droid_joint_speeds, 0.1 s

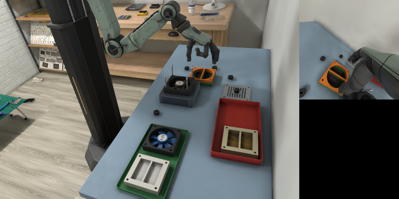R joints -11 3 124 -2 -88 2, 553 101 120, 3 0 -100, 99 14 3, 98, tips 20 -1 149, 30 115 152, 9 118 150, -13 48 80. Torso joints 684. Camera 876 -818 623, -46 66 -60, 86 50 -12

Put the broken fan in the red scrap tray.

[0.55, 0.08, 0.40, 0.35, -0.53, -0.40, 0.29, 0.000, 0.037, 0.000, 0.000, -0.019, -0.001, 0.000, -0.036, 0.000, 0.000, 0.000, 0.000, 0.000]
